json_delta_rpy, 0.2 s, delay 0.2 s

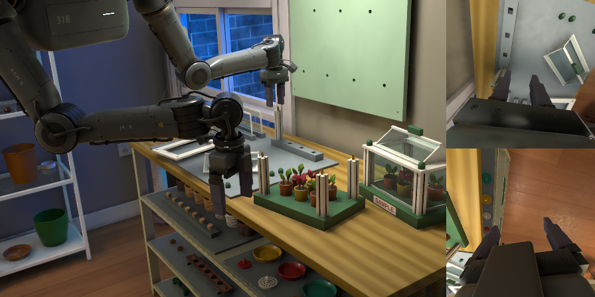R 463 22 176, 0 0 -100, 0 -100 0, 94. L 157 729 210, 0 -1 -100, -37 -93 1, 41. Base. Camera 1068 -785 643, -58 75 -32, 80 59 -7

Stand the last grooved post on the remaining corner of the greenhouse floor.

{"left": {"position": {"x": -13.8, "y": 27.4, "z": -10.8}, "rotation": {"roll": -0.1, "pitch": -0.1, "yaw": -0.5}}}
